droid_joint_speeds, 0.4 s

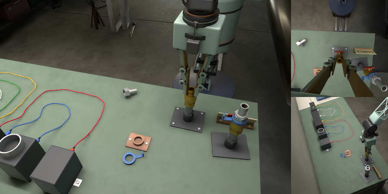R joints 0 41 96 0 44 4, 844 -3 171, 0 0 -100, 8 100 0, 24. Torso joints 144. Base. Camera 1398 53 680, -65 -26 -71, -32 95 -6

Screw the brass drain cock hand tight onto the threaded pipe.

[0.00, 0.00, 0.00, 0.00, -0.01, 1.52, 1.00, 0.000, 0.000, 0.000, 0.000]
